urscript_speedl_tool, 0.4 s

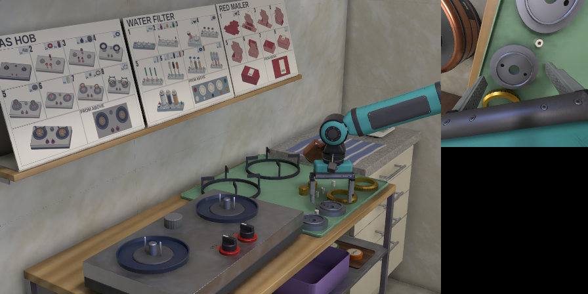R 342 785 1860, 0 100 0, -100 0 -2, 106. Camera 831, 0 31 95, 100 0 0

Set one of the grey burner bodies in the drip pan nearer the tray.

speedl(in_tool([0.000, -0.001, 0.049, 0.00, 0.00, 0.00]), a=5)
rq_move(10)
